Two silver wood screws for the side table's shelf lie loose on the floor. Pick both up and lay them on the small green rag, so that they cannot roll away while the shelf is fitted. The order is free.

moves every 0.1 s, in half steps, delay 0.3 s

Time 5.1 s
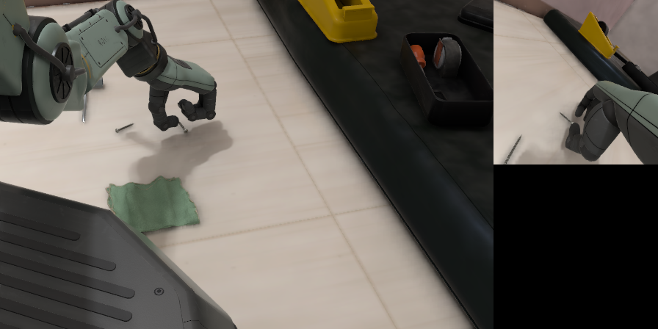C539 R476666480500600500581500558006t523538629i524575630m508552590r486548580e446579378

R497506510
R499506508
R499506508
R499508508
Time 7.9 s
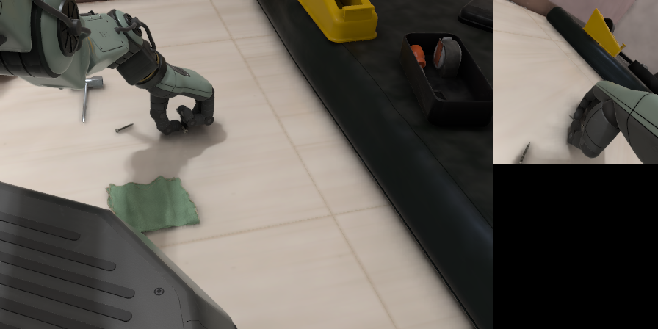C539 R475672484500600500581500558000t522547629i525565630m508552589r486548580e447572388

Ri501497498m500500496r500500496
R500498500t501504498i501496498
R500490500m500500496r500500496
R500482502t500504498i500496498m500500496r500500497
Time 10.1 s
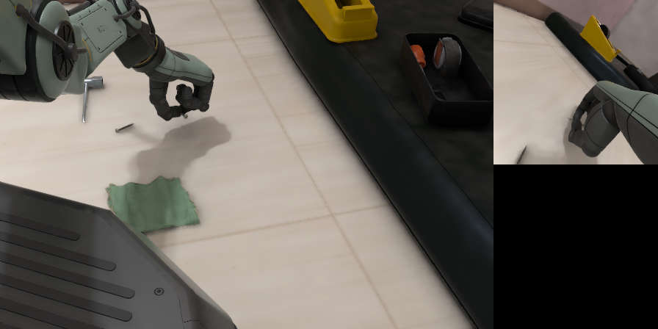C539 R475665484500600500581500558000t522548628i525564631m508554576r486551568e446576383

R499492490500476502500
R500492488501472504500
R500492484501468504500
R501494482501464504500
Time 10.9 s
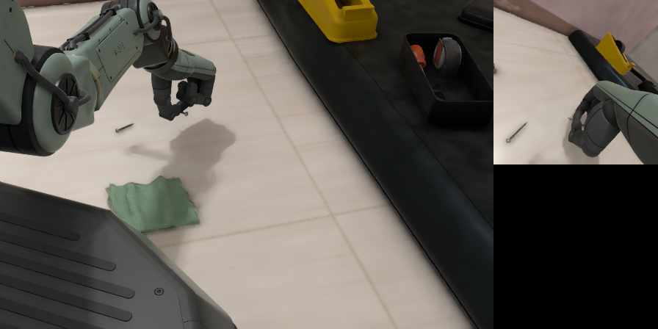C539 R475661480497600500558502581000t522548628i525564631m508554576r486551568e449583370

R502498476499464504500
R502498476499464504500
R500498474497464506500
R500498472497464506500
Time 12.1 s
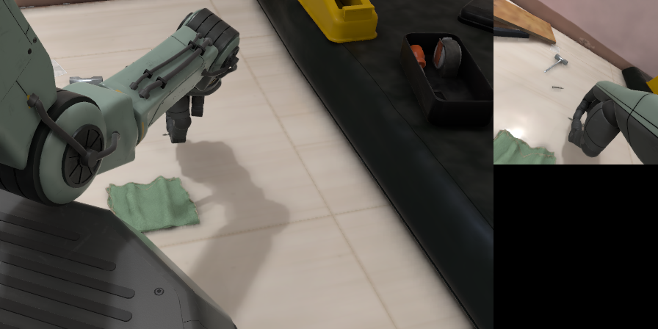C539 R474660462491599492478506598000t522548628i525564631m508554576r486551568e456586360

R493508465495464503500
R491510464496464501500
R491512464496466501500
R491514464496468501500
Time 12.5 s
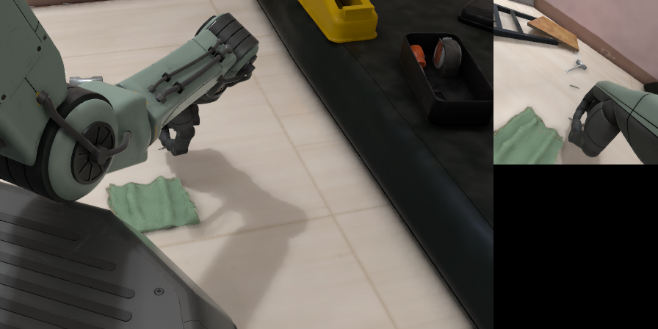C539 R473661453492599488450507586000t522548628i525564631m508554576r486551568e459585362

R492516469496470501500
R492518473496474501500
R493520477496480501500
R494522483498486502500
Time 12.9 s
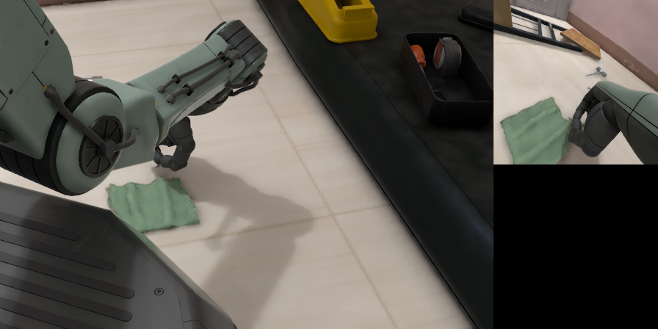C539 R471664446494599484431508572000t522548628i525564631m508554576r486551568e460585363

R497520492498492500500
R501518496498496500500t501503499i501496498
R500512498500498500500t500501499i500499499
Rt500499500i500501500
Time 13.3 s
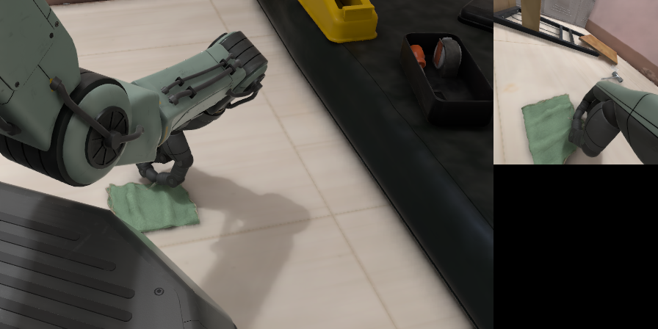C539 R470669440496598481420508559000t522548628i525564631m508554576r486551568e462584365

hold
Rt500499500i500501500
Rt500498500i500502500
Rt500495500i499505500m500499505r500498504
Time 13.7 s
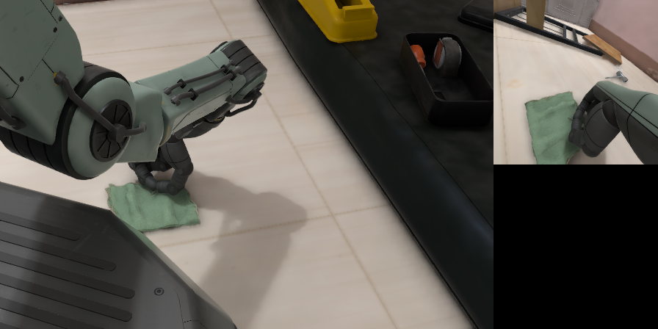C539 R470671440497598481419509558000t522547628i525564631m508554576r486551568e462583366

Rt500492500i499508500m500499507r500497507
Rt501492500i499508500m500500507r500497508
Rt500495500m500500507r500499507
R500502498m500500506r500500505
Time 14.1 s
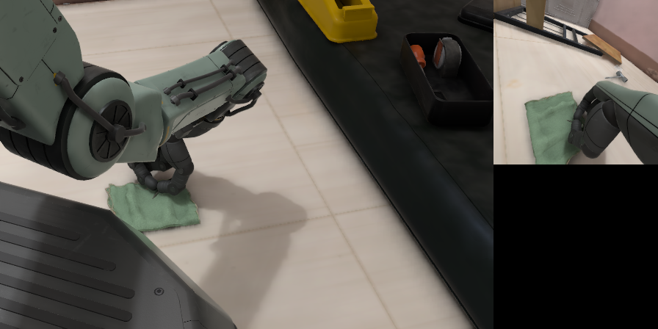C539 R470671440497598481419509558000t522544628i525568631m508553579r486550570e462583366

Ri500501500m500500505
hold
hold
R500492502
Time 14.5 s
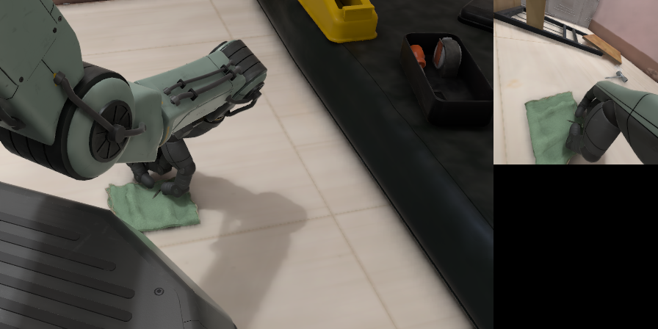C539 R470671439497598480419509558007t522537628i524575631m508553588r486548579e462583366

R499482506
R496472516502502498500
R490464529504504499500
R481464548506506499500
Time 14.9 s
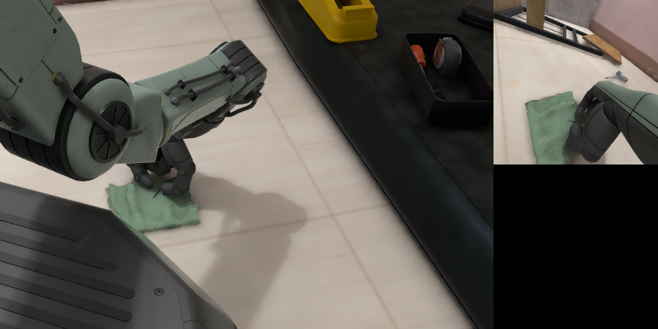C539 R470670440497598481419509558007t522537628i524575631m508553589r486548579e462583365

R474468567508510497500
R470476581510512497500
R467486590512514498500
R464494592515514496500
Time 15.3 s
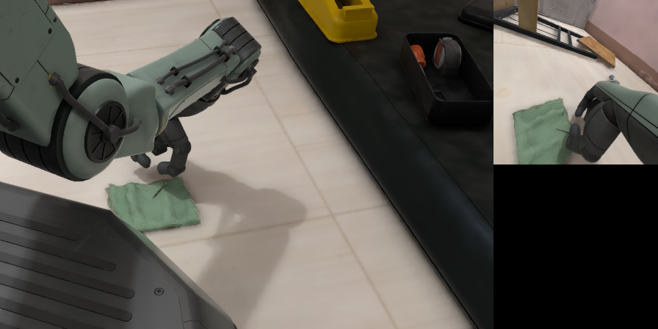C539 R467662448498599484421508561007t522537628i524575631m508553589r486548579e460583368

R465500590515514494500
R469508584513512496500
R473512575513510496500
R477516559511508496500
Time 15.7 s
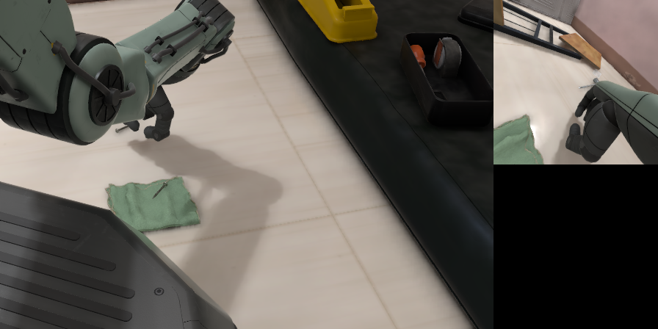C539 R460660466499600492427505569007t522537628i524575631m508553589r486548579e459579375

R483518544508506497500
R490516527506504499500
R496514512
hold
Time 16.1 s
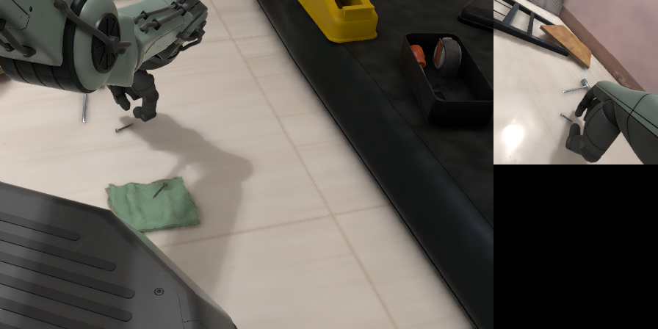C539 R454662483502600500433502574007t522537628i524575631m508553589r486548579e457573386

R500502500500502500500
hold
hold
R497504495
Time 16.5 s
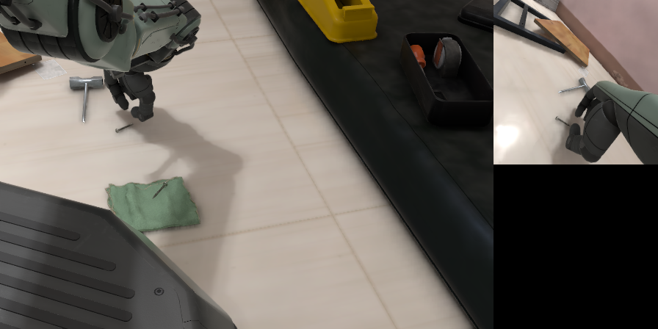C539 R453665486502600502435500576007t522537628i524575631m508553589r486548579e457569391

R493510493
R488520488502498498500
R486526486
R488526488
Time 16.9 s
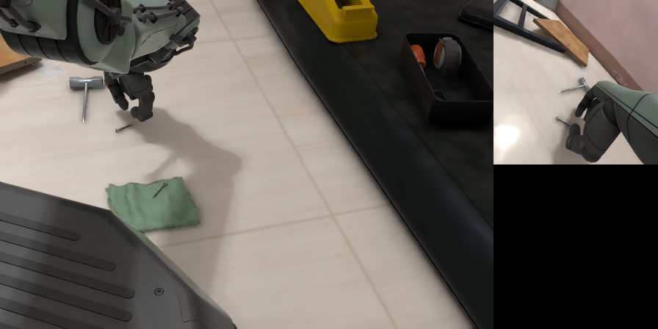C539 R452666486502600502435500576007t522537628i524575631m508553589r486548579e456570390

R493518493
R498512498
R500508500
hold
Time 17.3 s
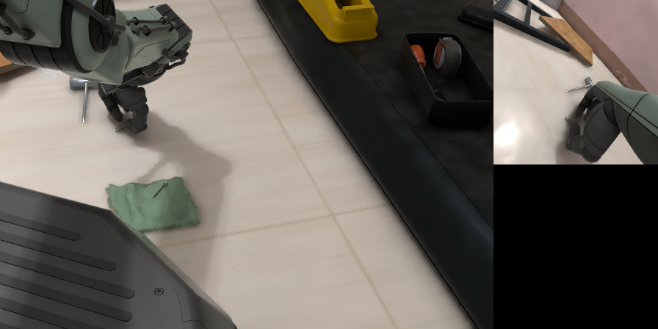C539 R449671483503600503434500576007t522537628i524575631m508553589r486548579e455570390

hold
Rt501502500i500499500
Rt500505500i500495500
hold
Ri500495500
Rt500502500i500496500
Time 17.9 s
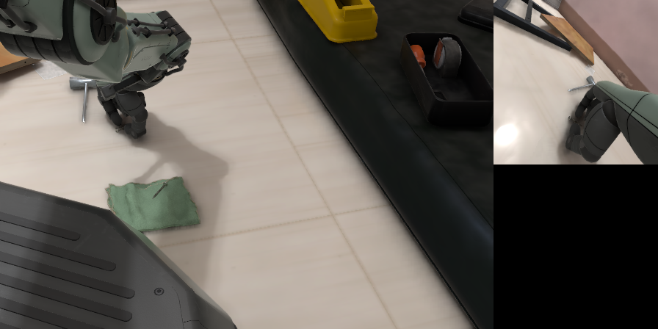C539 R449672483503600503435500576007t522538628i524575630m508553589r486548579e456569391

Rt500502500i500496500
Rt500503500i500496500
Rt500504500i500496500
Rt500504500i500496500
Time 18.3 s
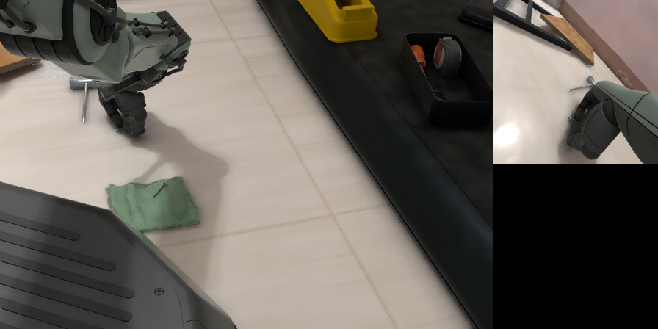C539 R449672483503600503434500576000t522542628i524569630m508553589r486548579e456569391

Rt500504500
R500500500t500499500i500501500
R500494500t501501499i501498499
R500486500t501503498i501496498m500500496r500501497
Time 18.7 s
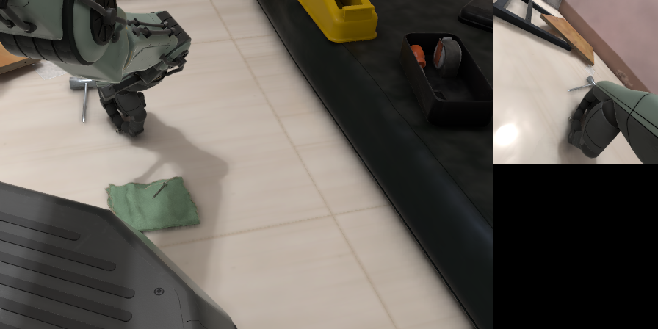C539 R449672483503600503434500576000t522546629i525564630m508553589r486548579e456569391

R500478502t501506497i501494497r500500496
R500474502m500500496
R500474500m500500496r500500497
R500478500m500500496r500500497
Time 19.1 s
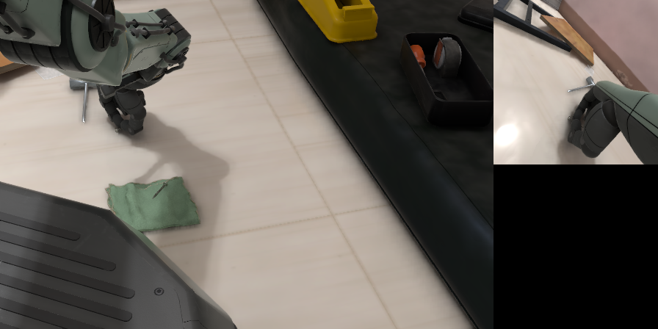C539 R449671483503600503434500576000t522547628i526563630m508553588r486548579e455571389

R500488500m500500496r500501497
Rm500500496r500501497
hold
Rm500500497r500501497
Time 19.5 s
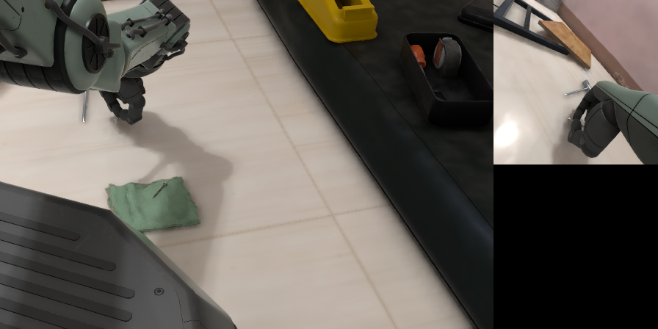C539 R449665483503600503434500576000t522547628i525563630m508553583r486549574e454574385

R500498500
R503494496500498500500m500501497r500501497
R506490489500494500500
R509488479500490500500
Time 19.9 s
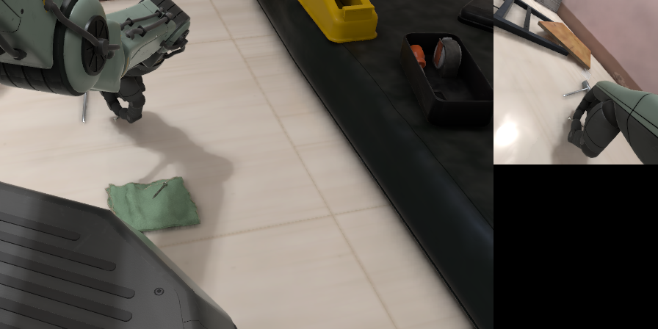C539 R449665483503600503434500576000t522547628i525563630m508553578r486550570e454574385

R513486468498484502500
R521488453498476502500
R527488443498472502500
R530492434498468502500
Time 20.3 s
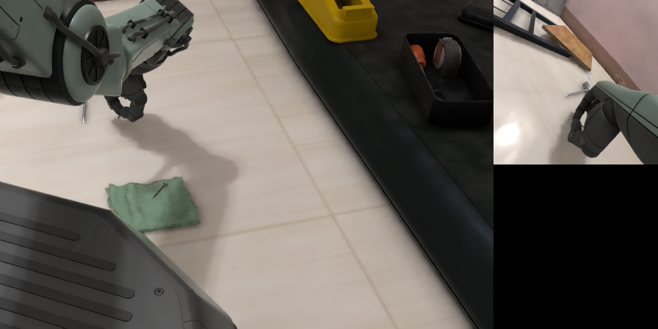C539 R450663481503600503431500573000t522547628i525563630m508554575r486551568e455576382

R532492430498466502500
R531496428498464502500
R531500428496464501500
R533504428496464499500
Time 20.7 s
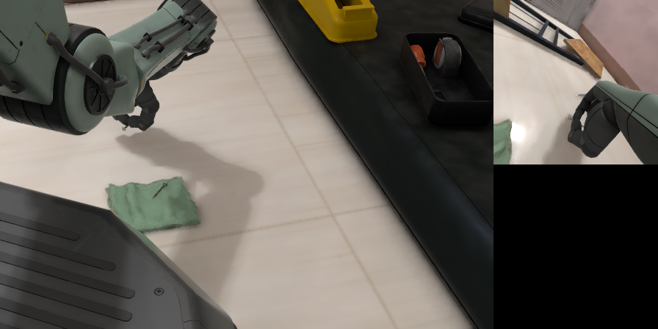C539 R457660466501600503416500554000t522547628i525563630m509554575r486551568e458580373

R532504430496464499500
R531510430496466501500
R530516432496468501500
R525520439496470499500
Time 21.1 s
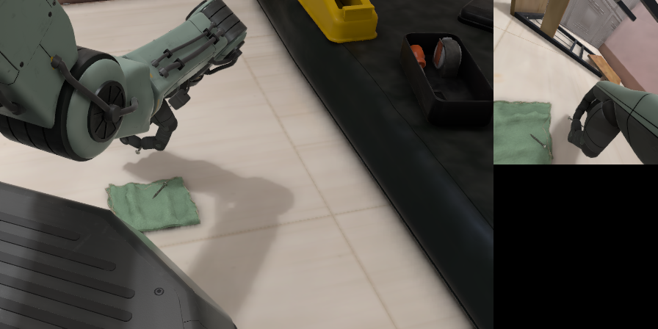C539 R463660452501600503405500532000t522547628i525563630m509554575r486551568e460582370

R521524451498476500500
R517530464498482500500
R512532473496486499500
R506526487
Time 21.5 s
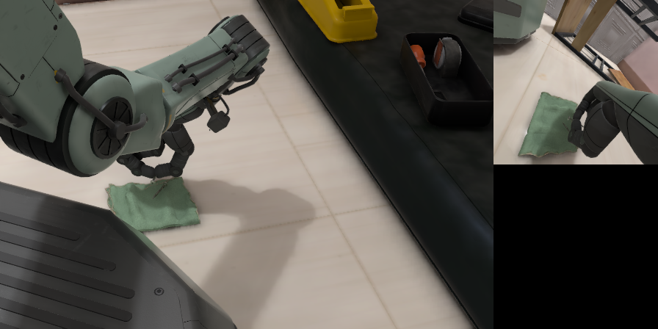C539 R470664436500600501400500506000t522547628i525563630m509554575r486551568e462583366

R503518494t500504499i501496498r500501500
R500510498t500501499i500499499
R500504500t500499500i500501500r500499500
Rr500499500
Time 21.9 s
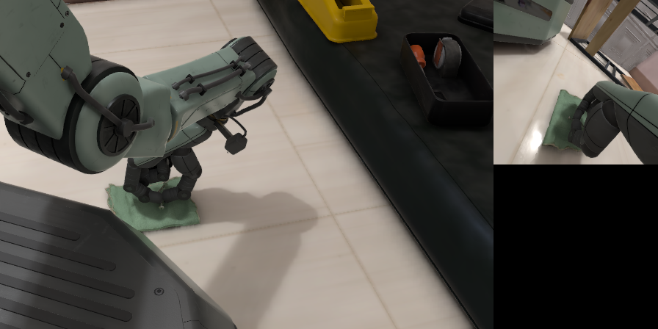C539 R472669432500600500400500498000t522547628i525563630m509554575r486551568e464582367

Rt500498500i500501500
Rt500496500i499505500m500499506r500499505
Rt500492500i499509500m500499507r500498507
Rt500492500i499509500m500500507r500498508
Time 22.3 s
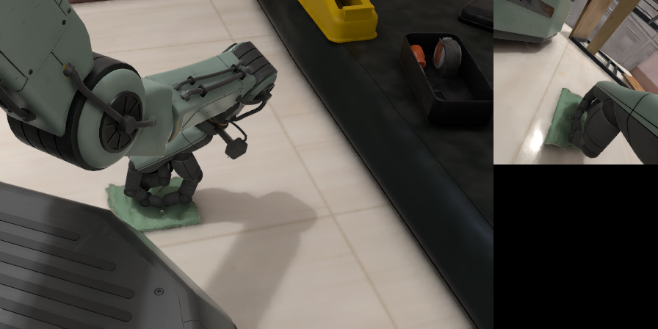C539 R472671431500600499400500498000t522546628i525564630m509554575r486551568e464582368

Rt500495500i499506500m499500507r500499507
R498492500502498500500m499500506
R498480500t500498500i499502500m500499505
R498464500t500495500i499505500m500500502r500500501
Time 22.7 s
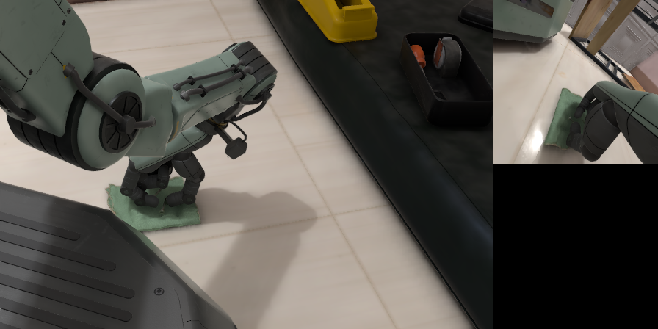C539 R472671431500600499400500498004t522539628i524572630m509553582r486548574e464582368

R500446500t500492501i499508500m500500502
R500432500t500491501i499510500m500500501
R500428500t500490500i499510500
R500436500t498489506i498510506
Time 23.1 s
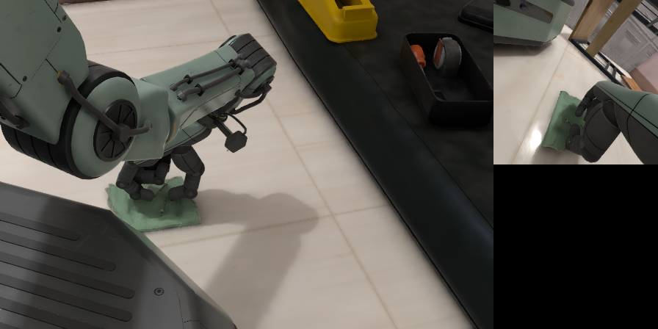C539 R472665431500600501400500497012t522534628i523578630m508553589r486548579e462584364

R500450500t496490510i497509510
R500466500
R500480500t499498504i499502503
R500492500t501500501
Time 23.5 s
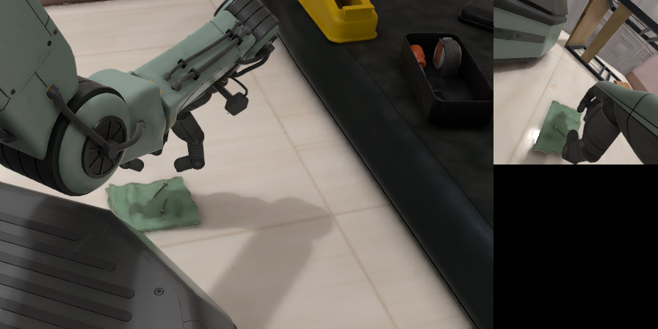C539 R472650431500600501400500497032t521521632i521592635m508552590r486548579e461585362

Rt501500500
hold
hold
hold
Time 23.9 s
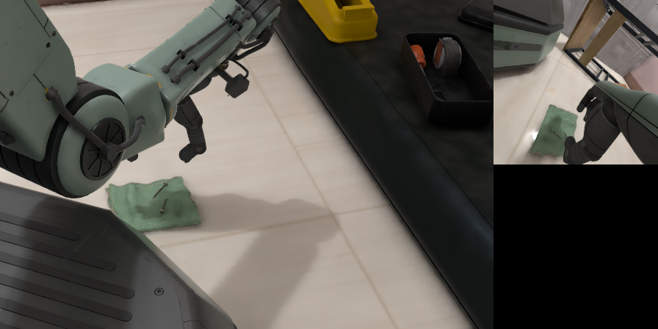C539 R472646431500600500400500497038t519517639i520596640m508552590r486548579e461585362

hold
hold
hold
hold
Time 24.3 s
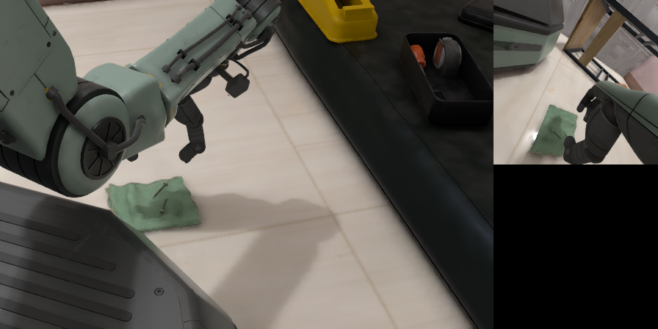C539 R472646431500600500400500497038t520517639i520596640m508552590r486548579e461585362

hold
hold
hold
hold
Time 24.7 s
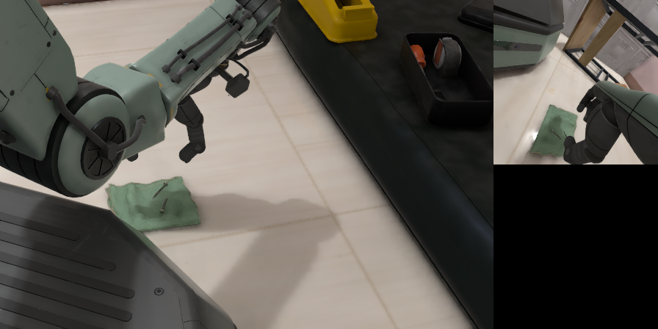C539 R472646431500600500400500497038t520517639i520596640m508552590r486548579e461585362

done
